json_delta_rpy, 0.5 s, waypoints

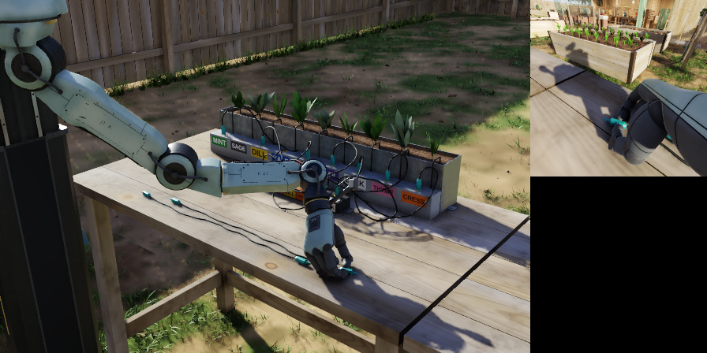R 703 378 -2, 49 15 -86, 29 -96 0, 1, tips 22 40 127, 25 67 130, 8 52 81, -14 49 73. Base. Camera 1410 -623 760, -64 66 -38, 73 69 -3

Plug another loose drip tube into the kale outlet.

{"arm": {"position": {"x": -10.7, "y": 4.6, "z": 27.8}, "rotation": {"roll": -0.8, "pitch": 1.7, "yaw": 4.5}, "grip": 0.00, "thumb": {"thumb_x": 1.7, "thumb_y": 9.9, "thumb_z": -3.6}, "index": {"index_x": 2.0, "index_y": -10.4, "index_z": -4.8}, "middle": {"middle_x": 0.0, "middle_y": 1.0, "middle_z": -5.6}, "ring": {"ring_x": 0.0, "ring_y": 2.1, "ring_z": -4.9}}, "base": {"forward": -0.2, "left": 0.0, "turn_left": 0.0}}
